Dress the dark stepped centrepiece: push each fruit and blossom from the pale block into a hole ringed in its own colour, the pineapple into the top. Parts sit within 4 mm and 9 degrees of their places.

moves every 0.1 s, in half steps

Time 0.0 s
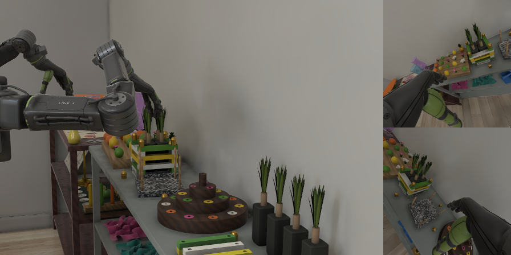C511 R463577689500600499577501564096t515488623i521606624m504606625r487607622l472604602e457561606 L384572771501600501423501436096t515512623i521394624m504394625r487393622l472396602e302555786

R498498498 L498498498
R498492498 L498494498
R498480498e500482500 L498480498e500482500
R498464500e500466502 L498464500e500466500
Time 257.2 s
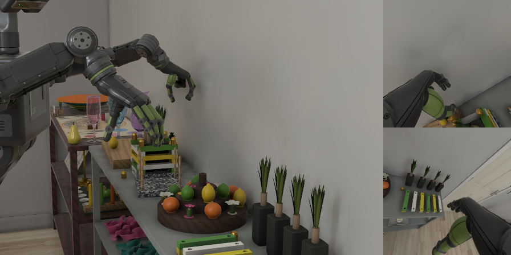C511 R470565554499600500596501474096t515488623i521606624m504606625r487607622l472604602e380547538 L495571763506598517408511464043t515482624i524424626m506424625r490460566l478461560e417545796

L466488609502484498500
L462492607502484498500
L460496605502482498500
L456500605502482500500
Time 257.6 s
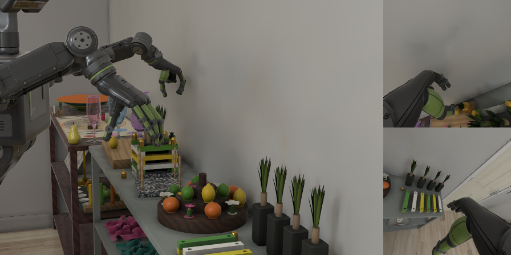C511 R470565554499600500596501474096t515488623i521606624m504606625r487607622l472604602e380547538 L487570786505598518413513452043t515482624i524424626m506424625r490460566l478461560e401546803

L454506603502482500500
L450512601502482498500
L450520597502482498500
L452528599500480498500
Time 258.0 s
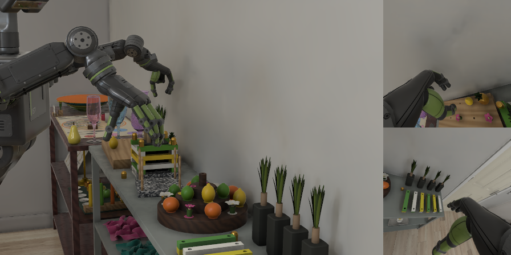C511 R470565554499600500596501474096t515488623i521606624m504606625r487607622l472604602e380547538 L476574808503598520420514441043t515482624i524424626m506424625r490460566l478461560e386547806

L458534597500480498500
L464538599502480498500e456506501
L472540600502478498500e472508502
L480540600502478498500
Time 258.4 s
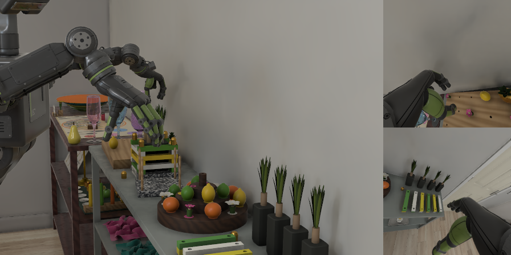C511 R469565554499600500596501474096t515488623i521606624m504606625r487607622l472604602e381548538 L469582829501598520431515429043t515482624i524424626m506424625r490460566l478461560e376548806

L486542602502478498500
L490546602502476498500
L494546602502476498500
L496548600504476498500
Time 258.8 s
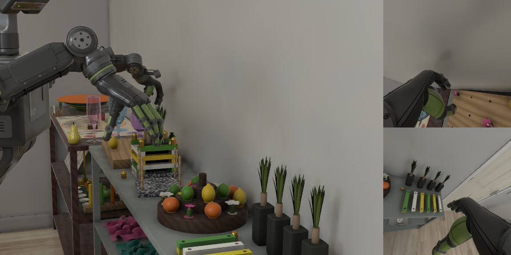C511 R470565554499600500596501474096t515488623i521606624m504606625r487607622l472604602e381548538 L467592852498598521444516419043t515482624i524424626m506424625r490460566l478461560e378548806

L500552596504476498500
L502558592502474498500
L503562582502476498500
L505564566504478496500e564512493
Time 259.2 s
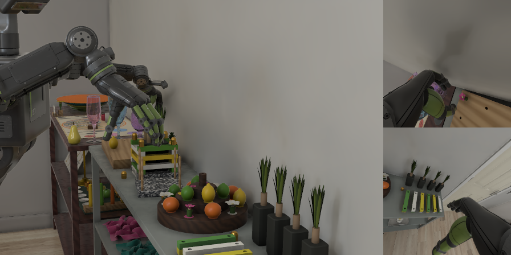C511 R470565555499600500596501474096t515488623i521606624m504606625r487607622l472604602e381548538 L467606871495598521460518410043t515482624i524424626m506424625r490460566l478461560e389550806

L503560546504484498500e554510491
L504550524
L502540506
L498528500
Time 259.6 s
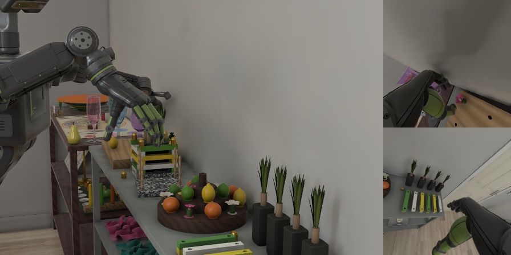C511 R470565554499600500596501474096t515488623i521606624m504606625r487607622l472604602e380547538 L467616876495597522465519408043t515482624i524424626m506424625r490460566l478461560e398553804

L498516498500500498500
L500508498
hold
L500500498
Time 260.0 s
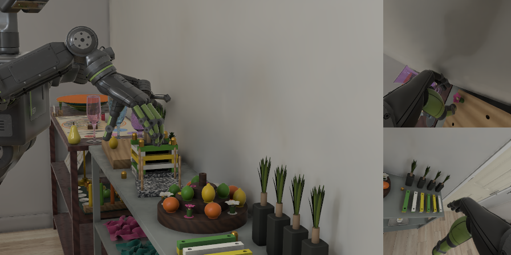C511 R470565554499600500596501474096t515488623i521606624m504606625r487607622l472604602e380547538 L467618876495597522465519408043t515482624i524424626m506424625r490460566l478461560e399553804

L498498498
hold
L498498498i500501500m500501500
L502506500t500494499i500503499m500503499r500500499l501500499
L506516500t500499500i500501500m500501500r500499500l501500500
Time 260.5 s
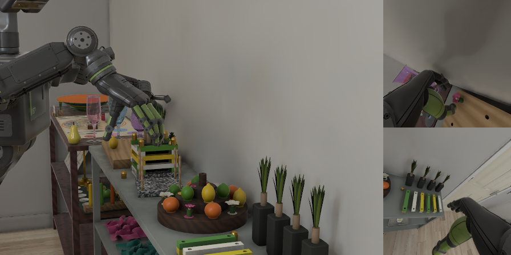C511 R470565554499600500596501474096t515488623i521606624m504606625r487607622l472604602e381547538 L468620876495597522465519408038t515479624i524426625m506426625r490460566l479461559e399554803

L506526500t500493499i500504499m500504499r500500499l500500499
L502532500t500501500i500499500m500499500r500500501l500500501
L500528500i500500501m500500501
L498516500t500503501i500499501m500499501
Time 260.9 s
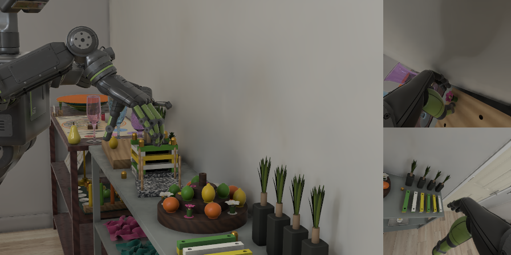C511 R470565554499600500596501474096t515488623i521606624m504606625r487607622l472604602e380547538 L469626876495597522465519408038t515479624i524426626m506426626r490460567l479461560e403556802

L498508498
L498502498
hold
L498498500r500500499
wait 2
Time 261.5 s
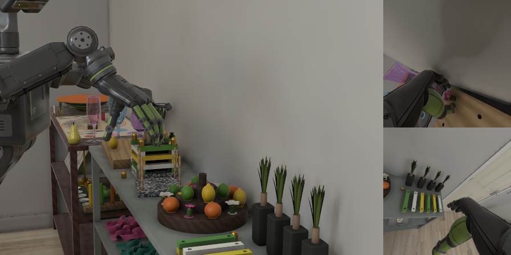C511 R470565554499600500596501474096t515488623i521606624m504606625r487607622l472604602e380547538 L469627876495597522465519408039t515480625i524426626m506427626r490460566l479461560e403557802

hold
hold
L498496496
L498496494
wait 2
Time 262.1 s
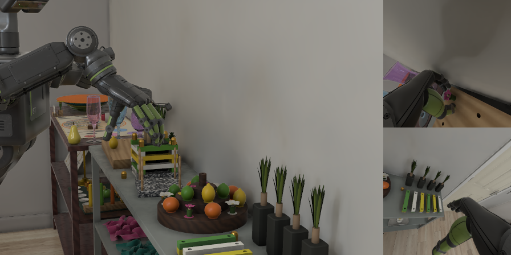C511 R470565554499600500596501474096t515488623i521606624m504606625r487607622l472604602e380547538 L469627876495597522465519408039t515480625i524426626m506427626r490460566l479461560e403557802

hold
Lt500494500i500506500m500506500
hold
Li500506500m500506500
Lt500495500i500507500m500506500
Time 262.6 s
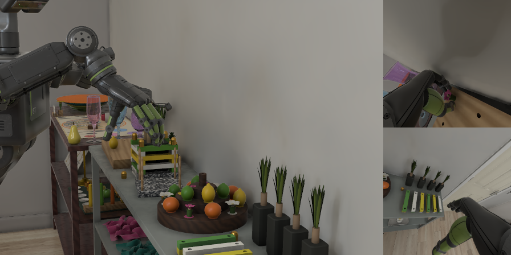C511 R470565554499600500596501474096t515488623i521606624m504606625r487607622l472604602e380547538 L469627876495597522465519408027t515474625i524433626m506433626r490460566l479461560e403557802

Lt500495500i500506500m500506500
Lt500495500i500507500m500506500
Lt500495500i500507500m500506500
Lt500501499i500506499m500506499
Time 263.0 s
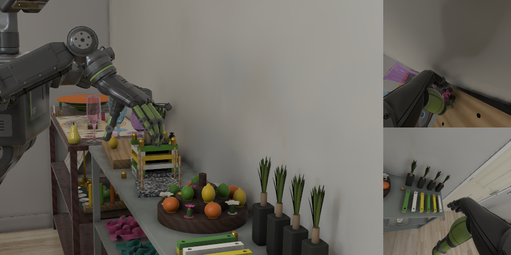C511 R470565554499600500596501474096t515488623i521606624m504606625r487607622l472604602e380547538 L469627876495597522465519408015t515470625i524441626m506440626r490460566l479461560e403557802

Lt500495498i500503498m500503498l500500499
Lt501490497i499502498m500503497r500500497l500500497
Lt501486497i499502499m500503498l501500497
Lt501489497r500500497
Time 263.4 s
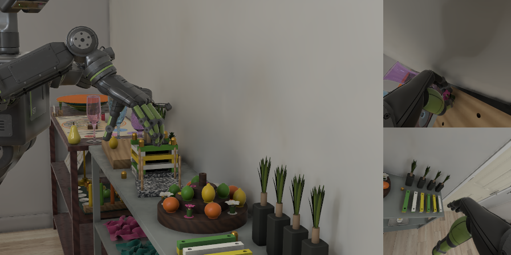C511 R470565554499600500596501474096t515488623i521606624m504606625r487607622l472604602e381547538 L469627876495597522465519408012t516467624i523441625m507440625r490460563l479461557e403557802

Lt500491498i499504499m499505498r500500497l501499497
L498488500m499506498
L498478500r500500497
L500466500r500500497l500500498
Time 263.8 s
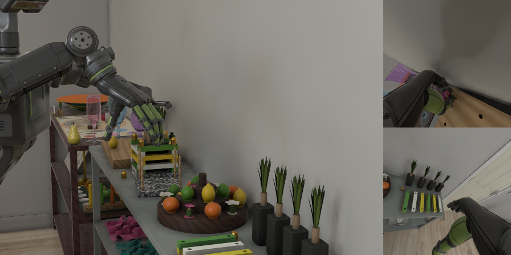C511 R470565554499600500596501474096t515488623i521606624m504606625r487607622l472604602e381547538 L469624876495597522465519408012t516468624i523442625m506440625r490460560l479460555e402556802

L500456496500502500500
L498440484500506500500r500499497l500500498
L497428468500510500500
L495420446500516500500
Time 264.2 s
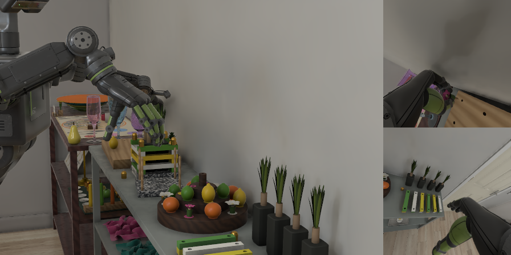C511 R470565555499600500596501474096t515488623i521606624m504606625r487607622l472604602e381547538 L469614873496597522461519410012t516467624i523442625m506440625r491459557l479460552e395552804

L497418426500520500500t500490497m500506497r499499499l500499499
L497420414500522500500t500488496i499505498m500507497
L500424410498522500500t500487496i499506498r499499499l500499499
L502430408498522500500r500498499l500499499
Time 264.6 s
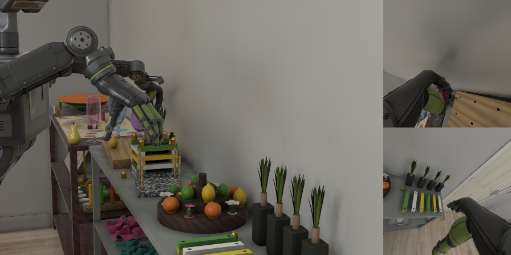C511 R469565554499600500596501474096t515488623i521606624m504606625r487607622l472604602e381547538 L469595853500597523446520418011t515467624i523442625m506440625r490458556l478459551e381548806

L506434404498520500500t500486495i499506498m500508496
L508438402498520502500e482502502
L510442400498520502500e492504502
L514446398498520500500e502502500
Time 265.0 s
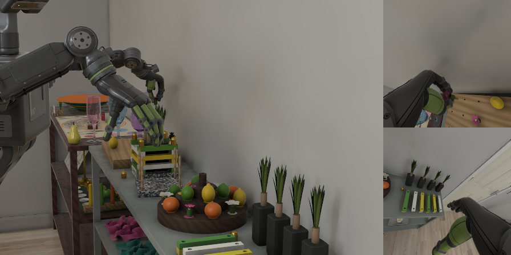C511 R469565554499600500596501474096t515488623i521606624m504606625r487607622l472604602e381547538 L470584835503597523436519426011t515467624i523442625m507440625r490457556l478458551e376548806

L518450396498518500500e514500502
L522456394498518502500e530502501
L528462394498518502500
L536472395500518500500t500489497i500505499m499507497
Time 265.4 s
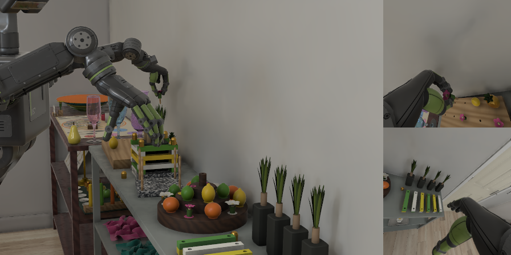C511 R469565554499600500596501474096t515488623i521606624m504606625r487607622l472604602e381547538 L476573810506597522425519436011t515467623i523442625m507440625r490457556l478458551e382548806

L542482397500516500500t499491498i500504499m499507498
L546494397498516500500m499506498
L548502399498514500500i499503499
L550508399500514500500
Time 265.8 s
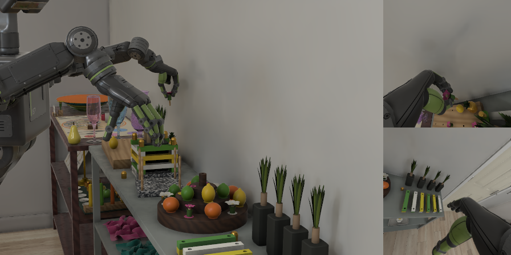C511 R470565554499600500596501474096t515488623i521606624m504606625r487607622l472604602e381547538 L486573788509597521419519445011t515467624i524443625m506440625r490457556l478458551e396547804

L548514399500514500500e578496475
L546518397498514500500e579496471
L542516397498514500500e579496465
L538518397500512500500e579500461
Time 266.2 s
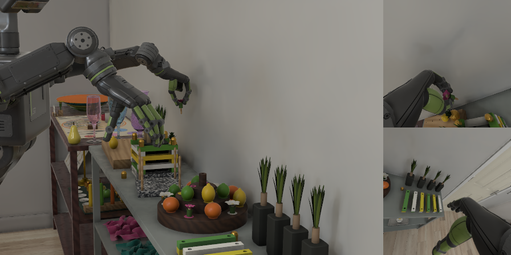C511 R470565554499600500596501474096t515488623i521606624m504606625r487607622l472604602e381547538 L497577766510598520413518453011t515467624i523443625m506440625r490457556l478458551e413547798

L534516397500512498500
L530516394500512500500
L528514394500510500500
L526512390498510500500e575504437
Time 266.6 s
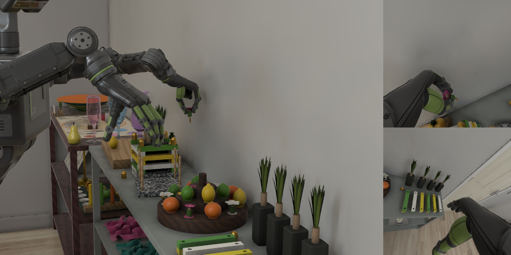C511 R470565554499600500596501474096t515488623i521606624m504606625r487607622l472604602e380547538 L504580746512597519410519460011t515467624i523443625m506440625r490457556l478458551e430548788

L522512392498510498500e567500435
L518510390500510498500e565500429
L516508390500508500500e563504423
L514508390500508500500e557502417
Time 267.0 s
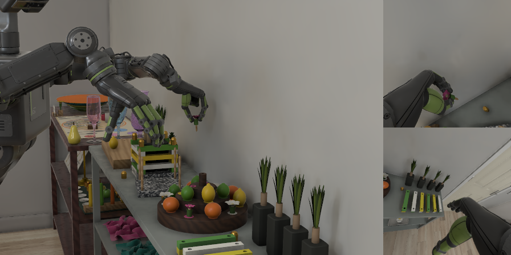C511 R470565554499600500596501474096t515488623i521606624m504606625r487607622l472604602e380547538 L509582722513597518408519466011t515467624i523443625m506440625r490457556l478458551e444548773

L514508392500508500500e551502415
L514506390498508498500e546502409
L512508390498506498500e540502405
L510508390500506498500
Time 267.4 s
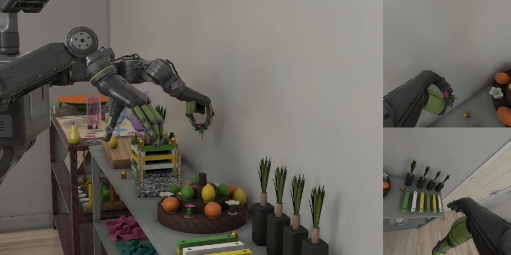C511 R470565554499600500596501474096t515488623i521606624m504606625r487607622l472604602e380547538 L513585695514597517406519471011t515467624i523443625m506440625r490457556l478458551e454548754

L508508390500506500500
L508512390
L508512390498504498500e512502396
L508516390498504498500t501490497m500507497
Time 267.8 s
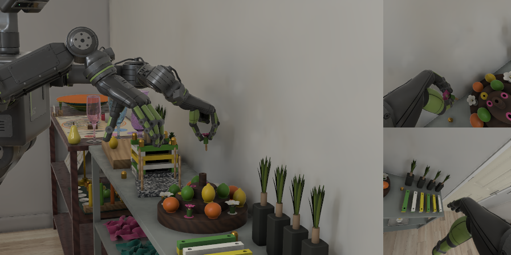C511 R470565554499600500596501474096t515488623i521606624m504606625r487607622l472604602e380547538 L515588670515597517405519474011t515467624i523443625m506440625r490457556l478458551e459549732

L506516392498504498500t501488496m500508496
L504524400500504500500t501486495i499505498
L504530412m500509496
L503536436
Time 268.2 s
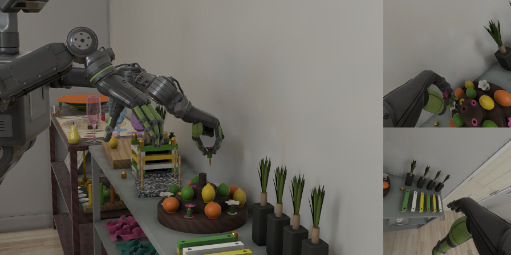C511 R470565554499600500596501474096t515488623i521606624m504606625r487607622l472604602e380547538 L517594649514597517405518476010t515467624i523443625m506440625r490457556l478458551e457552709

L501536462
L498532484t500489497i499504499m500508497
L498526498t499491497i500502499m500506497
L498518504e498504496
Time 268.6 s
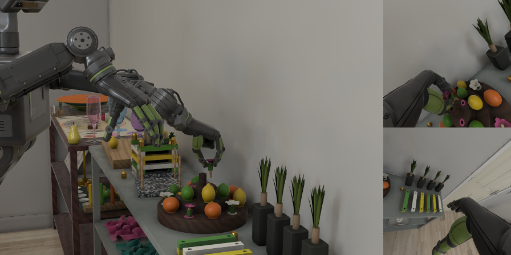C511 R470565554499600500596501474096t515488623i521606624m504606625r487607622l472604602e381547538 L517601645515597517405518476011t515467624i524443625m506440625r490457556l478458551e454556702

L498508504
L498502502t500491498
hold
hold
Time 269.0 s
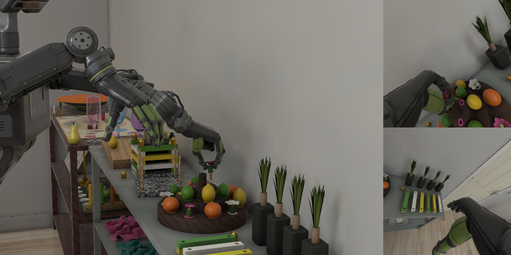C511 R470565554499600500596501474096t515488623i521606624m504606625r487607622l472604602e381547538 L517602645515597517405519476011t515467624i524443625m506440625r490457556l478458551e455556702

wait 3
L498496504
L498496506
hold
hold
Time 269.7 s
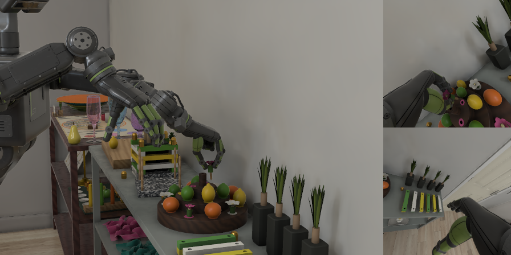C511 R470565554499600500596501474096t515488623i521606624m504606625r487607622l472604602e381547538 L517602646515597517405519476011t515467624i524443625m506440625r490457556l478458551e455556703

hold
L498500504
L498504504502500504500
L498508504502500506500
L498508502502500504500
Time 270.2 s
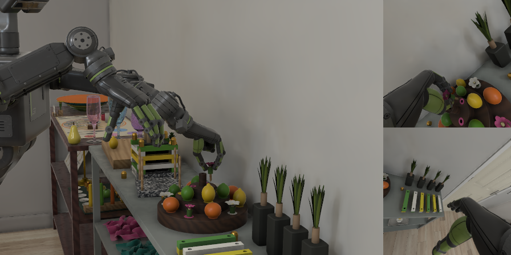C511 R470565554499600500596501474096t515488623i521606624m504606625r487607622l472604602e381547538 L517603646512598518404516476011t515467624i524443625m506440625r490457556l478458551e454556702

L498508502502500504500
L498508502
L496508502
L496510502
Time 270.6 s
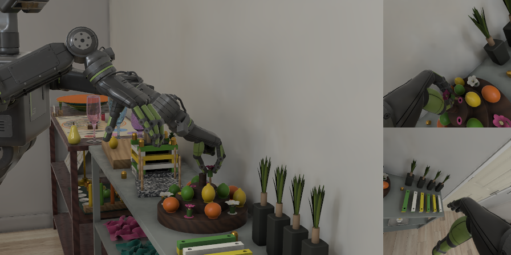C511 R470565554499600500596501474096t515488623i521606624m504606625r487607622l472604602e381547538 L517605646511598519404515476011t515467624i524443625m506440625r490457556l478458551e454557701

L498510502
L498508502
L498508502
L498508502t501490497i499502500
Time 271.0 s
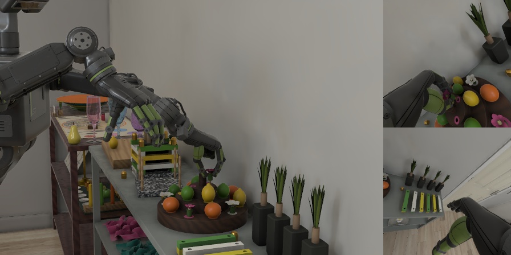C511 R470565554499600500596501474096t515488623i521606624m504606625r487607622l472604602e381547538 L517608646511598519404515476011t515467624i524443625m506440625r490457556l478458551e454559701

L500508502
L500508502
L498510502
L498510504i499504499m500507497
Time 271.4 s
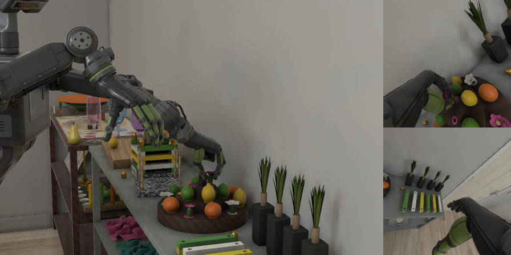C511 R470565554499600500596501474096t515488623i521606624m504606625r487607622l472604602e381547538 L517610646511598519404515476011t515467624i524442625m506440625r490457556l478458551e453560700

L500512504t500488496m500508497
L500512504t501487496i499505498m500509497
L498512504t501486495i499505498
L498510502m499509496
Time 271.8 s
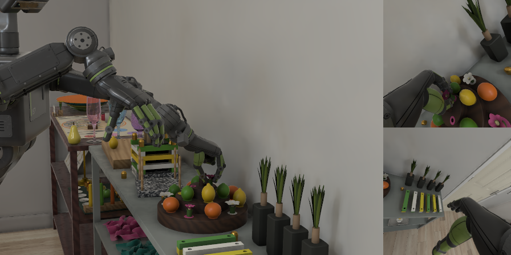C511 R470565554499600500596501474096t515488623i521606624m504606625r487607622l472604602e381547538 L517612646511598519404515476010t515467624i523443625m507440625r490457556l478458551e453561700

L498512502
L498512502
L498510504
hold
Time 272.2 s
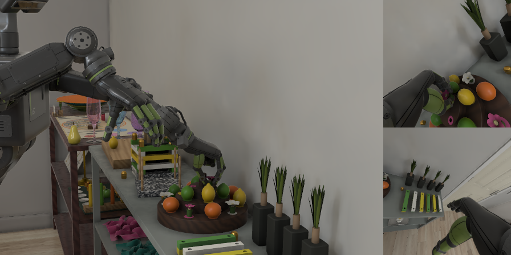C511 R469565554499600500596501474096t515488623i521606624m504606625r487607622l472604602e381547538 L517614646511598519404515476009t516466623i523443625m506441625r490457556l478458551e453562700

hold
L500498502
L498498502
hold
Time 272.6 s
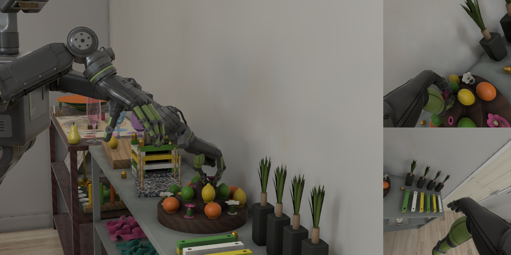C511 R470565554499600500596501474096t515488623i521606624m504606625r487607622l472604602e381547538 L518614646511598519404515476010t515466623i523443625m506441625r490457556l478458551e453562700

L498500504
hold
hold
Lt500492498i500503499m500505498
L498498504t500499500i500501500m500501500
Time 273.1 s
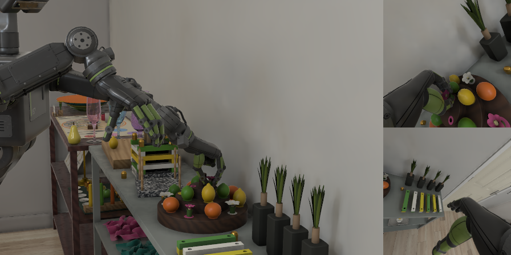C511 R470565554499600500596501474096t515488623i521606624m504606625r487607622l472604602e381547538 L518614646511598519404515476010t515466623i523443625m506440625r490457556l478458551e453562700

L498498504500498500500t500502500i500498500m500498500
Lt500503500i500496500m500496500
Lt500508500i500489500m500491500r500501501l500501501
L498496502t500514500i500485500m500487500r500501502
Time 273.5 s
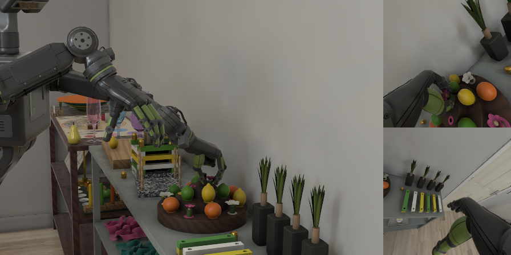C511 R470565554499600500596501474096t515488623i521606624m504606625r487607622l472604602e381547538 L518614646510598519404515476019t515471624i524438625m506436625r490457556l478459551e453562700

L498488502t500509500m500490500r500502506l501502505
L498476502i500494500m500495500r500501504l501501504
L498464502r500503504
L496454506r500502503l500500502
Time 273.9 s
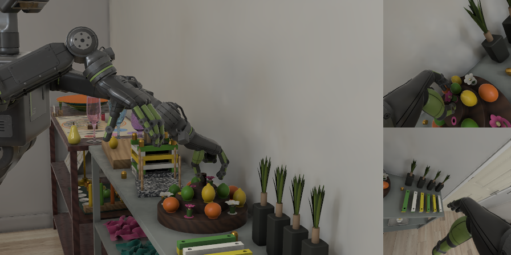C511 R470565554499600500596501474096t515488623i521606624m504606625r487607622l472604602e381547538 L518610646510598519404515476038t515480624i524427625m506426625r490459561l479460555e453560700

L496444524r500501503
L493442548500500502500r500500502l500500502
L491444574r500500502
L488452594498500502500r500500502l500500502e520478598
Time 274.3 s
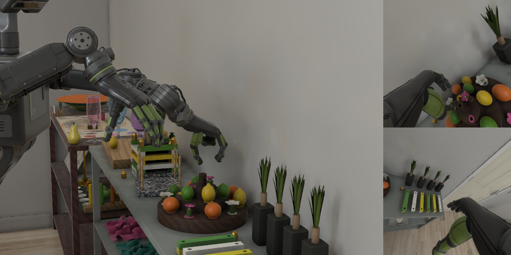C511 R470565554499600500596501474096t515488623i521606624m504606625r487607622l472604602e381547538 L516598655510598519404515476038t515480624i524427625m506426625r490461564l478460557e457555711

L486456606r500499501e514478608
L484464610r500499501e506482604
L484468610l501500501
L484470610500500502500
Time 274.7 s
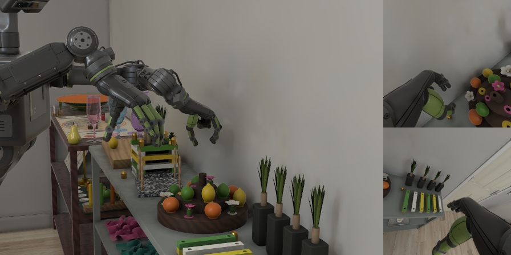C511 R470565554499600500596501474096t515488623i521606624m504606625r487607622l472604602e380547538 L513590677510598518404514476038t515480624i524427625m506426625r490460566l478461559e458552735

L484470610
L482472610e474490600
L482474610500500502500e468486595
L482474610e460490595
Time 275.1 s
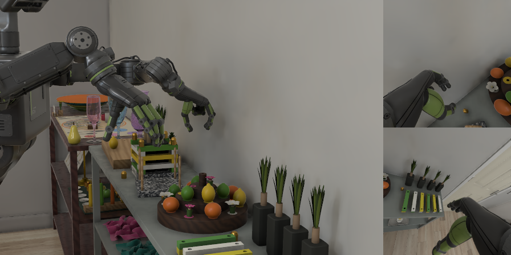C511 R470565554499600500596501474096t515488623i521606624m504606625r487607622l472604602e380547538 L510584700510598517404514476038t515480624i524427625m506426625r490460566l479461559e453550757

L480476610e454492591
L480476610498498502500e450492587
L478476610e443490581
L478476610500500502500
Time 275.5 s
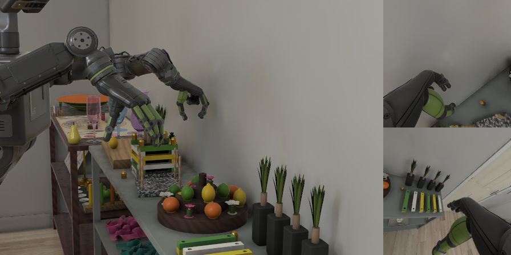C511 R470565554499600500596501474096t515488623i521606624m504606625r487607622l472604602e380547538 L505580724508598516404512475038t515480624i524427625m506426625r490460566l479461559e441548777

L476476610
L476476608
L472476610498500502500
L470476608
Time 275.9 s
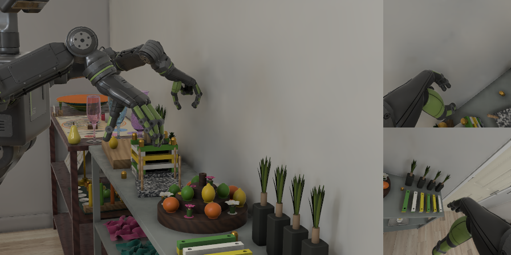C511 R470565554499600500596501474096t515488623i521606624m504606625r487607622l472604602e380547538 L500575747508598516404511476038t515480624i524427625m506426625r490460566l479461559e425547791

L466474605
L464474603
L460476603
L456478603
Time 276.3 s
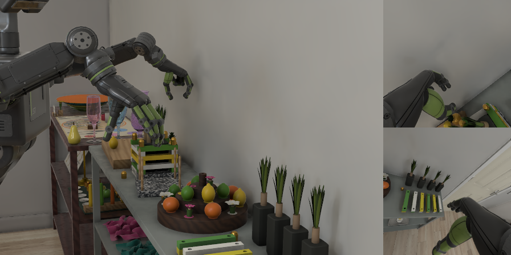C511 R470565554499600500596501474096t515488623i521606624m504606625r487607622l472604602e380547538 L492570769507598516404511476038t515480624i524427625m506426625r490460566l479461559e407547801

L450482599
L446488597498500502500
L442502595
L440516593
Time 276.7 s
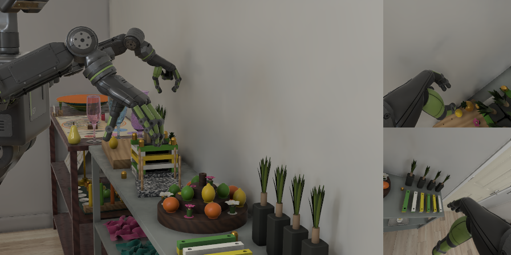C511 R470565554499600500596501474096t515488623i521606624m504606625r487607622l472604602e381547538 L483568787507599515404510476038t515480624i524427625m506426625r490460566l479461559e388547806

L444534591e410502506
L451548585e422506501
L457562581
L465570575500498502500
